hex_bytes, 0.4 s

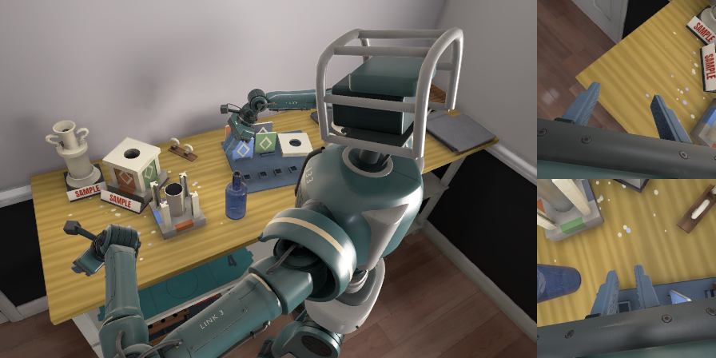R -74 819 968, -46 87 -19, -38 0 92, 23. L -373 787 488, -58 76 29, 44 0 90, 70. Base. Camera 968, 6 70 71, 100 -9 0

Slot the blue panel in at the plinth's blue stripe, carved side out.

4B4A956787C476B877C9E8008008008008008005D7800800800
